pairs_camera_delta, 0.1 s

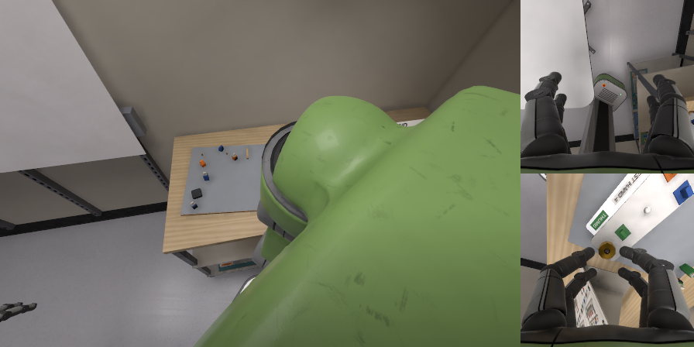R 312 -11 790, 0 57 82, -50 -71 49, 35, tips 18 -25 147, 18 26 147, -18 25 147, -18 -25 147. L -581 384 428, 0 57 82, 5 -82 57, 126, tips 18 74 147, 18 -74 147, -18 -74 147, -18 74 147. Base. Head -56 55. Camera 773, 0 -57 -82

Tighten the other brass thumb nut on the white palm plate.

R: position x=+3 y=-1 z=+5 rotation rx=-0.1 ry=-0.3 rz=-0.4 grip=-1 thumb thumb_x=+0 thumb_y=+0 thumb_z=+0 index index_x=+0 index_y=+0 index_z=+0 middle middle_x=+0 middle_y=+1 middle_z=+0 ring ring_x=+0 ring_y=+0 ring_z=+0 | L: position x=+0 y=+0 z=+0 | base forward=+0 left=+0 turn_left=+0.0
